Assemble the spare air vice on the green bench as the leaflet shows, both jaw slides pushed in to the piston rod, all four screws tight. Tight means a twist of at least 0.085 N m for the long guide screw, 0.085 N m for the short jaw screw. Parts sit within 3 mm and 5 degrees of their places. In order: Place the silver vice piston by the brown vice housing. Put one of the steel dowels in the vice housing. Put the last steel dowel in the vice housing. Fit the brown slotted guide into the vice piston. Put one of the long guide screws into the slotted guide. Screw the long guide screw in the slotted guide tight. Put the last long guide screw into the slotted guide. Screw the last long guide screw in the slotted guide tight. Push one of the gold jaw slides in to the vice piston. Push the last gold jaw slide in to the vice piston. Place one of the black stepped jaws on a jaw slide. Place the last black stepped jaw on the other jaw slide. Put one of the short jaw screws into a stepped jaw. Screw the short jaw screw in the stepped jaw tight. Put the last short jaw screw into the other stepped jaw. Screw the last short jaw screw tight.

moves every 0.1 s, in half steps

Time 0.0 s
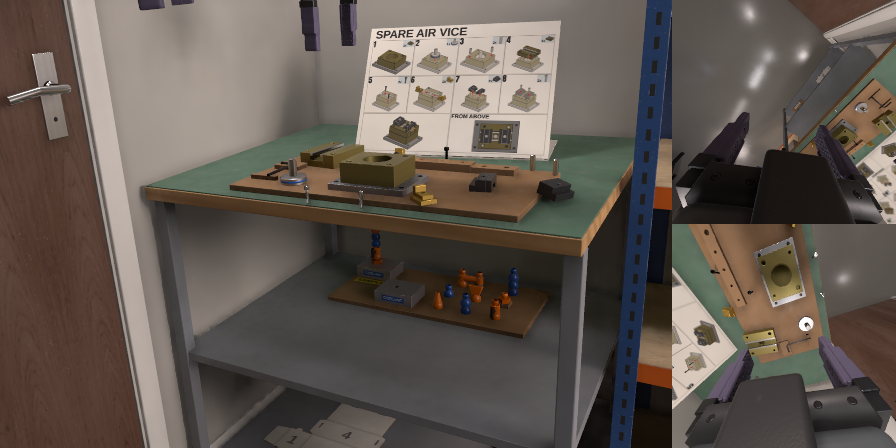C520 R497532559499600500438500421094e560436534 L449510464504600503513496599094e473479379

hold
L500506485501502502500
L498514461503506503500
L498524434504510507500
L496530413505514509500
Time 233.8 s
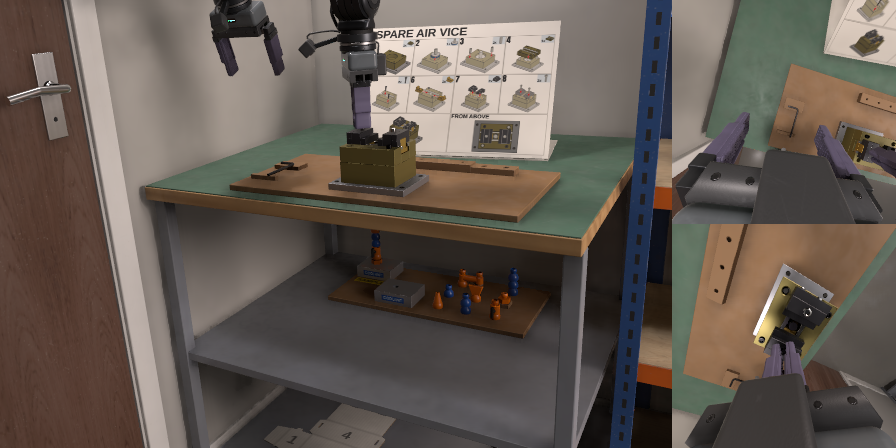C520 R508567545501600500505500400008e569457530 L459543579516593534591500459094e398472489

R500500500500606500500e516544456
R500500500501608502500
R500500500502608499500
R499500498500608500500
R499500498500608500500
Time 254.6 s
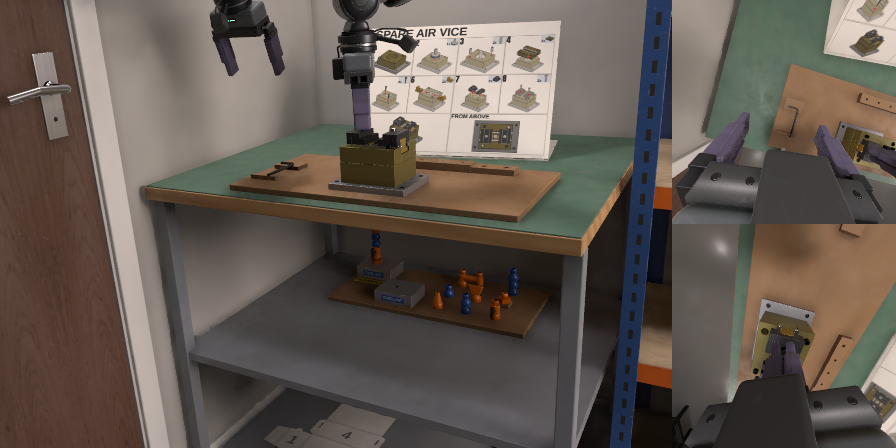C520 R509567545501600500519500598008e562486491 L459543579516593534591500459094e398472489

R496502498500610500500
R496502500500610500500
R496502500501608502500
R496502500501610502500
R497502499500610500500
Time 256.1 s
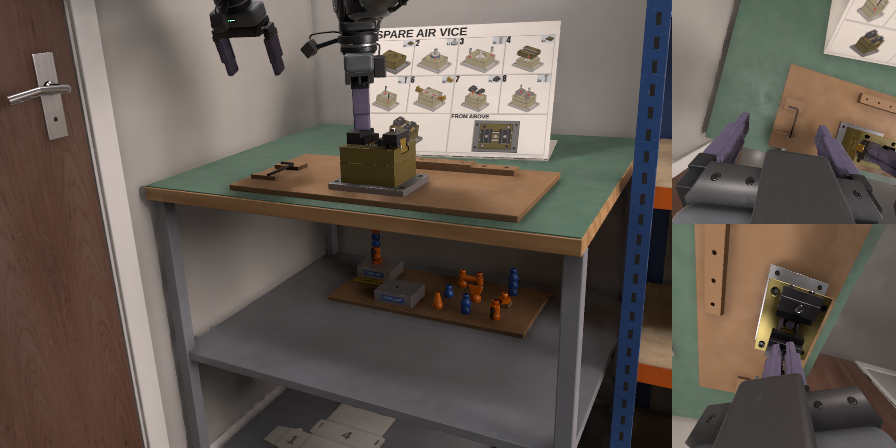C520 R509567545500600500484500401008e541492463 L459543579516593534591500459094e398472490

R499502498499606498500
R499502498500568500500
R497502499500526500500
hold
hold
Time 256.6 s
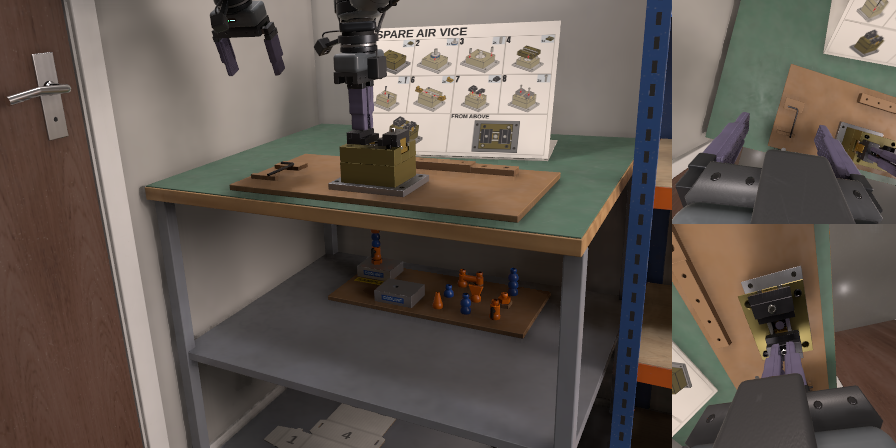C520 R509567545500600500445500416008e538492463 L459543580516593534591500459094e398472490

R499500498500500500500
hold
hold
hold
R500500500500498500518
hold
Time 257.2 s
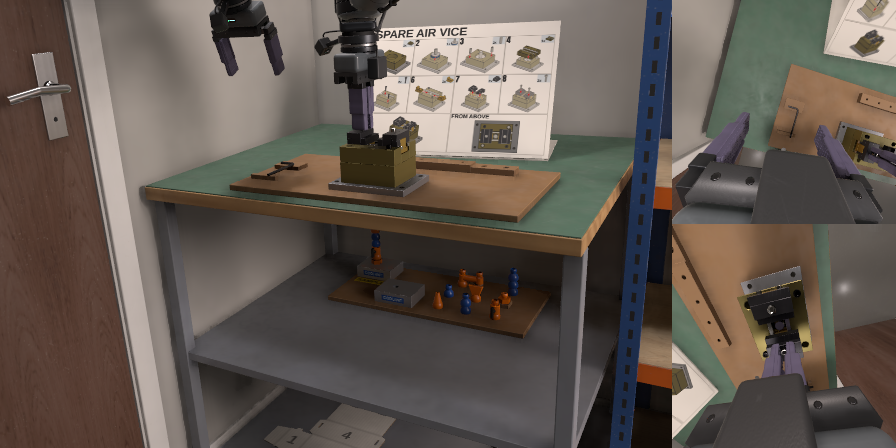C520 R509567544500600500444500417008e538492463 L459543580515593534591500459094e398472490

hold
R498500501
hold
R499482503502498499500
R504460500502496499500
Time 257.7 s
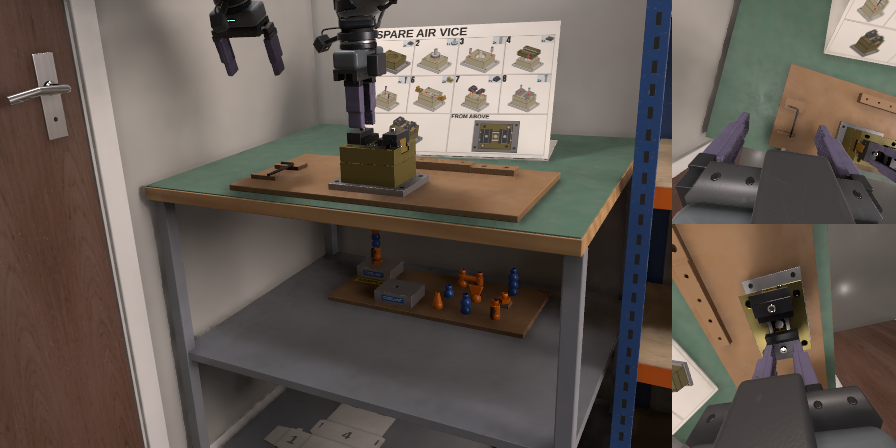C520 R509564544500600500446500416026e539492462 L459543579516593534591500459094e398472490

R535456493508498498500
R572468484514500496500
R597480476520500495500
R601486475523500496500
R601486475522500494500
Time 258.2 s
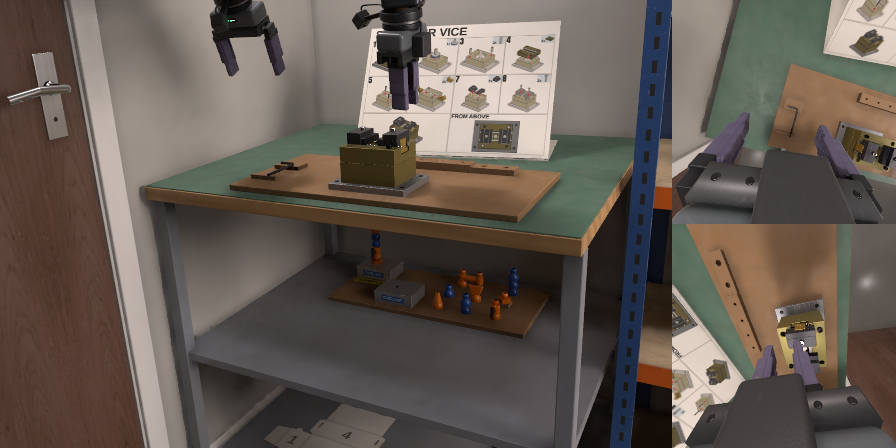C520 R530557539504599516446516417026e549489447 L459543579516593534591500459094e398472489

R601486475522500494500e502474416
R602486477522500494500e483472420
R600488476520500495500e469472430
R581490480519500496500e470478448
R558494485514500496500
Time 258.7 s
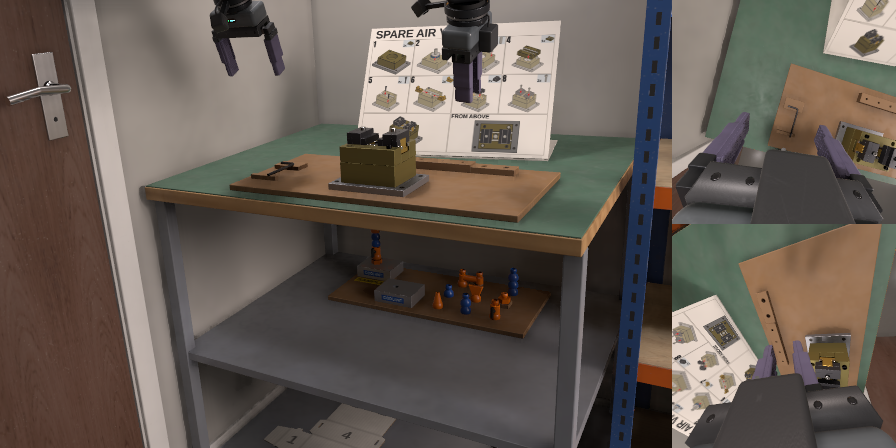C520 R555554533508594534448533422026e544483427 L459543579516593534591500459094e398472489

R534496491
hold
R503500501
hold
hold
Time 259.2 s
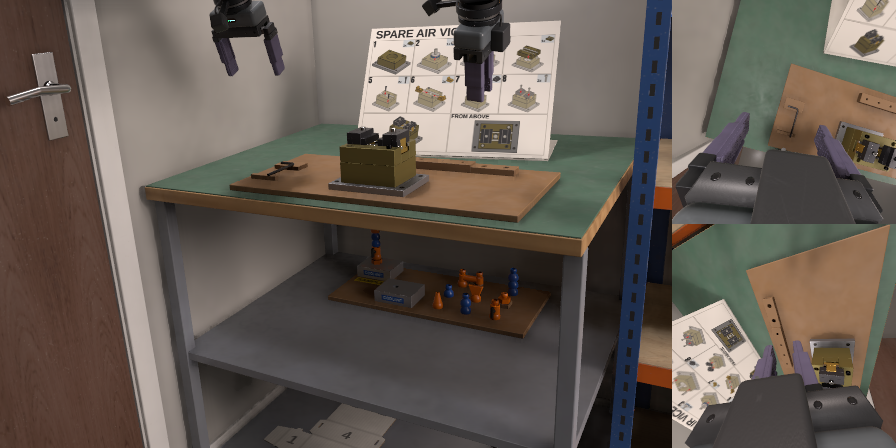C520 R558553532509593536448535422026e543482425 L459543579516593534591500459094e398472489

hold
hold
hold
hold
hold
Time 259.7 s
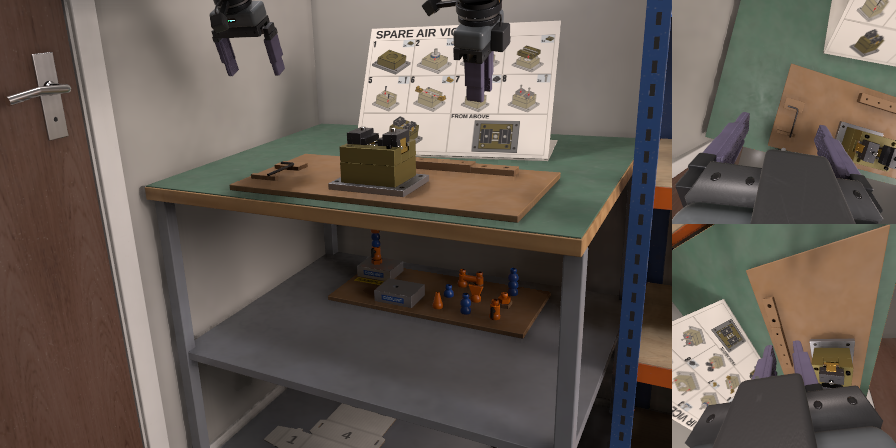C520 R558553532509593536448535422026e543482425 L459543579516593534591500459094e398472489

done
